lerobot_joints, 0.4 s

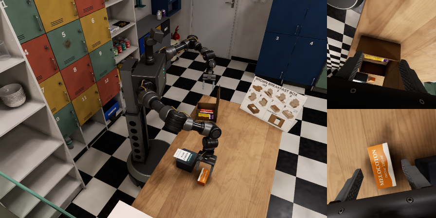R joints 105 50 -131 80 -75 1 44, 510 -567 84, -8 -30 -95, -97 26 0, 75. L joints 97 57 -105 110 -50 21 58, 486 248 145, 0 -58 -81, 100 1 0, 70. Torso joints 760. Base. Camera 474 -1444 1305, -18 75 -64, 98 20 -3
{"right_j1.pos": 104.9, "right_j2.pos": 50.2, "right_j3.pos": -130.9, "right_j4.pos": 80.4, "right_j5.pos": -75.0, "right_j6.pos": 1.2, "right_j7.pos": 43.6, "right_grip.pos": 68, "left_j1.pos": 96.6, "left_j2.pos": 57.2, "left_j3.pos": -105.4, "left_j4.pos": 110.2, "left_j5.pos": -49.8, "left_j6.pos": 20.8, "left_j7.pos": 58.4, "left_grip.pos": 64, "t1.pos": 759.8, "forward.pos": 0.0, "left.pos": 0.0, "turn_left.pos": 0.0}

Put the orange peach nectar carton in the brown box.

{"right_j1.pos": 97.4, "right_j2.pos": 48.9, "right_j3.pos": -130.3, "right_j4.pos": 77.3, "right_j5.pos": -69.4, "right_j6.pos": -1.1, "right_j7.pos": 43.4, "right_grip.pos": 64, "left_j1.pos": 96.7, "left_j2.pos": 57.3, "left_j3.pos": -105.3, "left_j4.pos": 110.3, "left_j5.pos": -49.9, "left_j6.pos": 20.8, "left_j7.pos": 58.5, "left_grip.pos": 64, "t1.pos": 759.2, "forward.pos": 0.0, "left.pos": 0.0, "turn_left.pos": 0.0}
